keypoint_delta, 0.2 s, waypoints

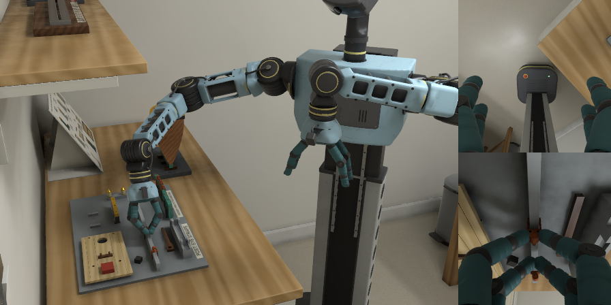R -232 769 1186, 12 93 -34, 94 0 33, 7, tips 18 -12 130, 19 11 130, -19 6 130, -19 -6 131. L 198 511 1017, 0 100 0, -90 0 43, 112, tips 19 66 131, 19 -66 131, -19 -66 131, -19 66 131. Base. Camera 822, 0 41 91, 100 1 0

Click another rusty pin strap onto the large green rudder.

R499496500508500502495500498t500501499i500497498m500492496r500508496 L500500500499500500499500500 B500500500
